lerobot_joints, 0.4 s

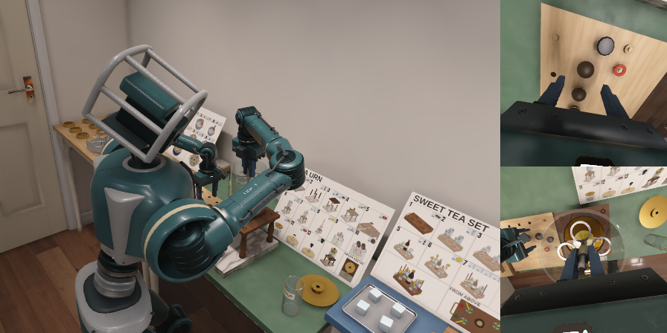R joints 108 -7 -87 75 100 -92 67, 422 129 315, 13 4 -99, 27 -96 0, 18. L joints 90 76 -109 111 -97 73 -43, 384 376 85, -1 0 -100, -98 -21 1, 68. Torso joints 357. Base. Camera -192 -808 907, 49 74 -45, 85 -52 7
{"right_j1.pos": 108.1, "right_j2.pos": -6.9, "right_j3.pos": -86.9, "right_j4.pos": 74.9, "right_j5.pos": 99.8, "right_j6.pos": -92.4, "right_j7.pos": 67.0, "right_grip.pos": 17, "left_j1.pos": 90.2, "left_j2.pos": 76.5, "left_j3.pos": -109.0, "left_j4.pos": 110.8, "left_j5.pos": -96.5, "left_j6.pos": 72.6, "left_j7.pos": -42.6, "left_grip.pos": 62, "t1.pos": 356.7, "forward.pos": 0.0, "left.pos": 0.0, "turn_left.pos": 0.0}

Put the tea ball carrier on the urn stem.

{"right_j1.pos": 106.7, "right_j2.pos": -6.7, "right_j3.pos": -87.9, "right_j4.pos": 76.0, "right_j5.pos": 98.6, "right_j6.pos": -91.2, "right_j7.pos": 67.8, "right_grip.pos": 0, "left_j1.pos": 90.2, "left_j2.pos": 76.5, "left_j3.pos": -109.0, "left_j4.pos": 110.8, "left_j5.pos": -96.5, "left_j6.pos": 72.5, "left_j7.pos": -42.6, "left_grip.pos": 62, "t1.pos": 356.9, "forward.pos": 0.1, "left.pos": 0.0, "turn_left.pos": 0.0}
